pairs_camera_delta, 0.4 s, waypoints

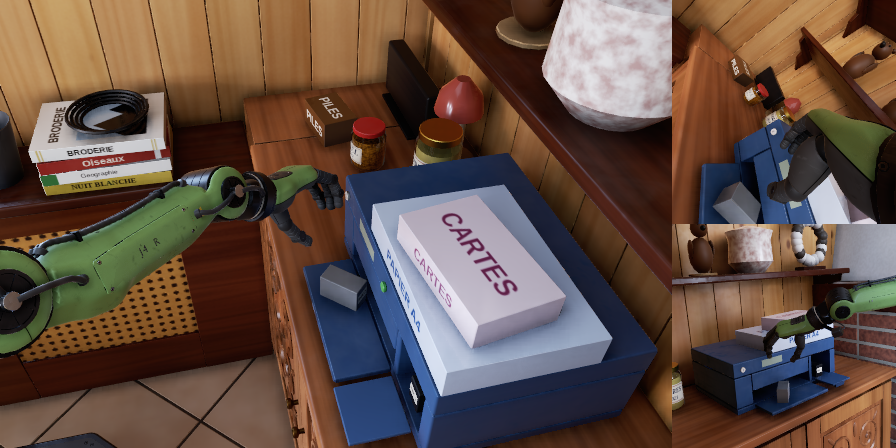R -32 -5 927, 46 59 66, 38 -81 45, 52, tips 15 13 124, 21 81 125, 4 81 125, -12 82 122. Camera 772, 1 -74 -67

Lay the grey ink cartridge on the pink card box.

position x=+15 y=+69 z=+57 rotation rx=-3.9 ry=+0.4 rz=+4.8 grip=+1 thumb thumb_x=+0 thumb_y=+0 thumb_z=+0 index index_x=+0 index_y=+0 index_z=+0 middle middle_x=+0 middle_y=+0 middle_z=+0 ring ring_x=+0 ring_y=+0 ring_z=+0
